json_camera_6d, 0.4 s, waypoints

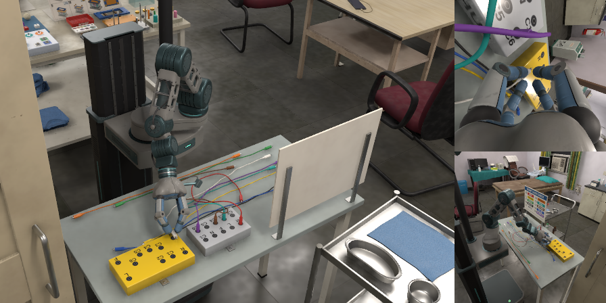R -171 240 1710, 12 97 -21, -57 -10 -81, 20, tips 0 -19 157, 20 0 157, 0 19 157, -21 0 158. Base. Camera 1289, 5 -80 -60
{"arm": {"position": [-0.171, 0.240, 1.710], "rotation": [0.812, -0.220, -0.541, -0.571, -0.103, -0.815], "gripper": 0.020, "thumb": [0.000, -0.019, 0.157], "index": [0.020, 0.000, 0.157], "middle": [0.000, 0.019, 0.157], "ring": [-0.021, 0.000, 0.158]}, "base": [0.000, 0.000, 0.000]}

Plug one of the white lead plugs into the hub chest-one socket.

{"arm": {"position": [-0.170, 0.242, 1.712], "rotation": [0.809, -0.228, -0.542, -0.573, -0.101, -0.814], "gripper": 0.004, "thumb": [0.000, -0.012, 0.154], "index": [0.010, 0.000, 0.153], "middle": [0.000, 0.009, 0.153], "ring": [-0.009, 0.000, 0.153]}, "base": [0.000, 0.000, 0.000]}
